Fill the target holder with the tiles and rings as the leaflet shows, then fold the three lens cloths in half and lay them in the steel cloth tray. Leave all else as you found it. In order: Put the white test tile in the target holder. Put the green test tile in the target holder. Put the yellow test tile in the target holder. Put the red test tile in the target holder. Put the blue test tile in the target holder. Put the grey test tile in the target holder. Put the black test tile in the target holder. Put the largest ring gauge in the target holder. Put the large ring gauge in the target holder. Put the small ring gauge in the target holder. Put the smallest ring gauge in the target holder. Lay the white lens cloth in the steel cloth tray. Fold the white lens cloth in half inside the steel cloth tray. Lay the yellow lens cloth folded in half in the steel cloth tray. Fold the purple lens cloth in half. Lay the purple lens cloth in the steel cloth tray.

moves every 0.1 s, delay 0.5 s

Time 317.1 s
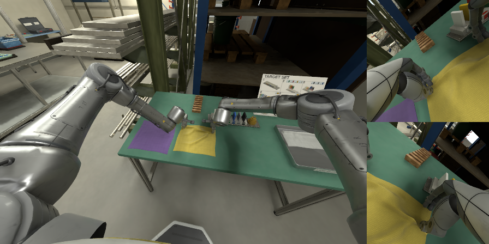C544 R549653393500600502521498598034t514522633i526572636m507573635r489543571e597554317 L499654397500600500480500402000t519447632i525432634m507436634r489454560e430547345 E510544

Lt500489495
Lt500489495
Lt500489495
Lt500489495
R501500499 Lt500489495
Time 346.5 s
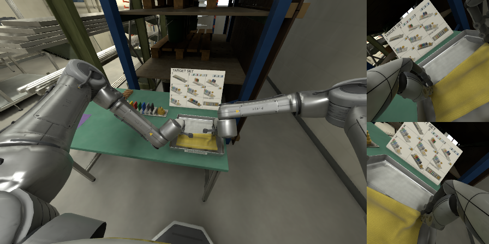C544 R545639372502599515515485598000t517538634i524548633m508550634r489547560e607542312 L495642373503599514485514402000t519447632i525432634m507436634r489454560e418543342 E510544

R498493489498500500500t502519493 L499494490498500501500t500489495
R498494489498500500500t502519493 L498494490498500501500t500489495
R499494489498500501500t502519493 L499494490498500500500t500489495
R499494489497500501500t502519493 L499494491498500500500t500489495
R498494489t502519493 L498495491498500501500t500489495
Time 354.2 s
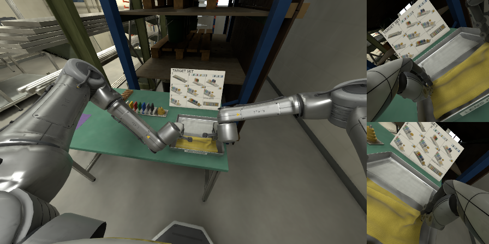C544 R544640364502599511515489598000t517539634i524547633m508550634r489547560e608543311 L494643365502599510485510402000t519447632i525432634m507436634r489454560e417543342 E510544

R499491492498500501500t502519493 L499492493498500501500t500489495
R499491491498500501500t502519493 L499493493498500500500t500489495
R499493490498500500500t502519493 L499494491498500500500t500489495
R498495489498500500500t502519493 L498496490t500489495
R498495489498500500500t502519493 L498496491498500501500t500489495
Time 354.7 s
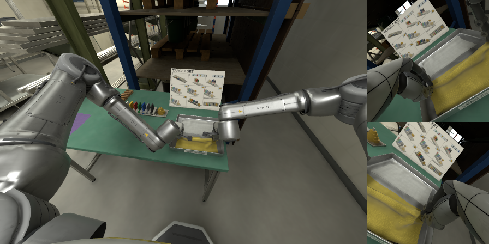C544 R543635360502600507515493599000t517539634i524547633m508550634r489547560e609539310 L493639362501600506485506401000t519447632i525432634m507436634r489454560e417538341 E510544

R498496489498500500500t502519493 L499496491t500489495
R499496489498500500500t502519493 L499495490498500500500t500489495e502495499
R499496488t502519493 L499496490t500489495e500494500
R498496488498500500500t502519493 L499498491499500500500t500489495
R498499489t502519493 L499502492499500501500t500489495
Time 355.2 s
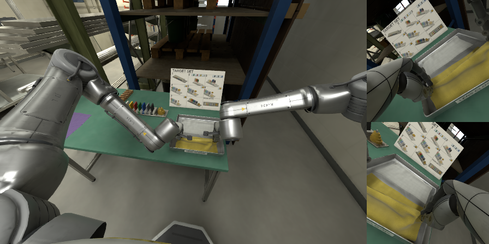C544 R543632356501600504515496599000t517539634i524547633m508550634r489547560e610536309 L492636358501600503485503401000t519447632i525432634m507436634r489454560e415537341 E510544

R499503491t502519493 L499506493t500489495
R499507494t502519493 L499508495t500489495
R500510497t502519493 L500508498t500489495
R500510500t502519493 L500508500t500489495
R501509503t502519493 L500508502t500489495
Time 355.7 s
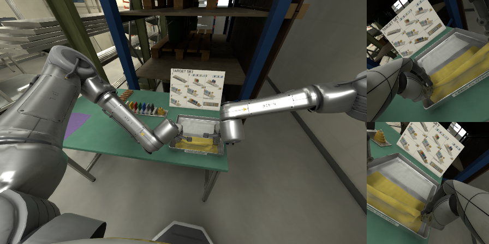C544 R542631350501600501515499599000t517539634i524547633m508550634r489547560e610535309 L492635353500600500485500401000t519447632i525432634m507436634r489454560e416535341 E510544

R501508505501500500500t502519493 L500507503501500499500t500489495
R501506506t502519493 L501506505502500499500t500489495
R501506508502500500500t502519493 L501506506t500489495
R502506508t502519493 L501506506501500500500t500489495
R502506507t502519493 L501506505502500500500t500489495e504503502
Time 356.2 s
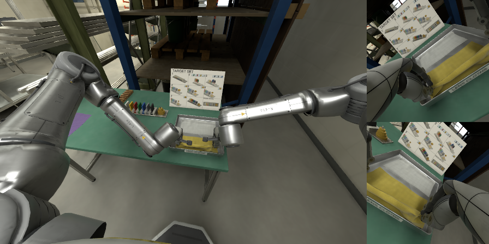C544 R542636349501600500515500599000t517539634i524548633m508550634r489547560e610538310 L492640353500600500485500401000t519447632i525432634m507436634r489454560e416539341 E510544

R502505508502500500500t502519493 L501505506t500489495
R501505508t502519493 L501504506502500500500t500489495
R501505508502500500500t502519493 L501504507t500489495
R501505508t502519493 L501504507502500499500t500489495
R501505508502500500500t502519493 L501503507t500489495
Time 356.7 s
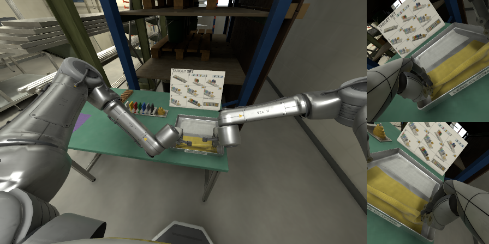C544 R542640353501600502515498599000t517539634i524547633m508550634r489547560e609541310 L492644356500600503485503401000t519447632i525432634m507436634r489454560e417542342 E510544

R502505509t502519493 L501503507502500500500t500489495
R502505508502500500500t502519493 L501503507502500500500t500489495
R502504508t502519493 L501503508t500489495
R501504509502500500500t502519493 L501504507501500499500t500489495
R501504509t502519493 L501505504502500499500t500489495
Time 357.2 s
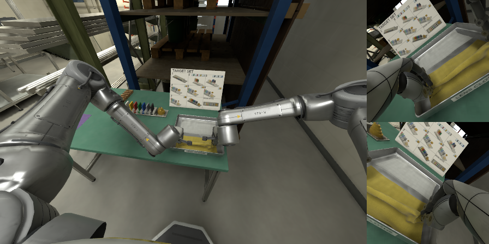C544 R543643359501600505515495599000t517539634i524547633m508550634r489547560e608544311 L493646361501600505485505401000t519447632i525432634m507436634r489454560e418545342 E510544

R501506506501500499500t502519493 L500506499t500489495
R501508500501500499500t502519493 L500506495t500489495e504505501
R500509496501500500500t502519493e496506502 L499505494t500489495
R499508493t502519493e498507501 L499504495t500489495
R499506496t502519493e498506501 L500503499t500489495
